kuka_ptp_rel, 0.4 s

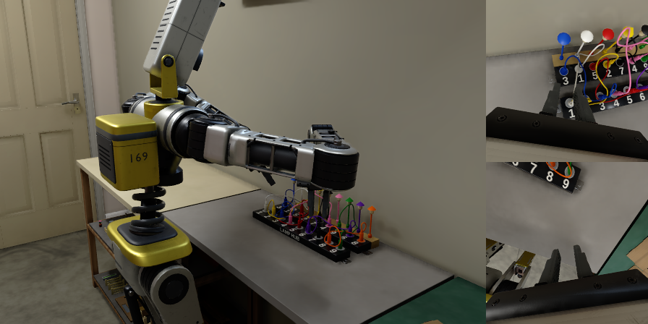R joints 80 68 -83 124 86 -90 20, 354 -264 196, -1 0 -100, 58 -81 0, 25. L joints 99 45 -125 103 61 -38 54, 529 185 134, 49 -19 -85, -36 -93 0, 25. Torso joints 473. Base. Camera -415 -1078 643, 53 81 -27, 84 -55 -1

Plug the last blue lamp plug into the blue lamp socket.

R: PTP_REL {A1 0.11, A2 0.00, A3 0.08, A4 0.03, A5 0.13, A6 -0.13, A7 0.03}
L: PTP_REL {A1 6.89, A2 6.31, A3 2.82, A4 12.75, A5 10.24, A6 -14.16, A7 -3.83}
L: GRIP(49.6)
SET_torso({t1 -0.9})
